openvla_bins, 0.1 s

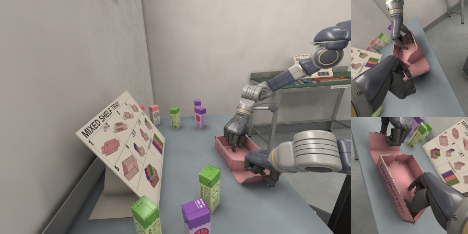R 261 128 702, 6 93 36, -75 28 -59, 18, tips 15 24 124, 15 69 126, 7 43 74, -10 40 66, -21 39 60. L 267 190 522, 4 87 50, 23 47 -85, 1, tips 17 -29 105, 21 -46 103, 6 -44 70, -10 -40 62, -21 -40 56. Base. Camera 1293, -7 -93 -37

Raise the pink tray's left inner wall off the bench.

128 128 128 128 128 128 47 128 128 128 128 128 128 128 128 128 128 128 128 128 128 128 128 128 128 128 128 128 0 128 128 128 128 128 128 128 128 128 128 128 127 128 128 127 128 128 128
